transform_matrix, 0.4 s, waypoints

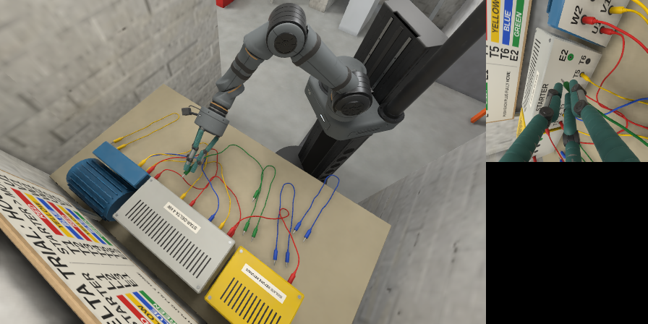R 665 177 166, 62 59 -51, 41 -80 -43, 16. Base. Camera 586 518 831, -13 -43 -90, -97 25 3
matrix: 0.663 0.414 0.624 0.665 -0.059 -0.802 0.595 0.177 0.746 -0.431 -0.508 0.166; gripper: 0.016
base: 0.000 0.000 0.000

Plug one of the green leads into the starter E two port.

matrix: 0.699 0.384 0.604 0.715 -0.027 -0.829 0.558 0.172 0.715 -0.406 -0.569 0.133; gripper: 0.000
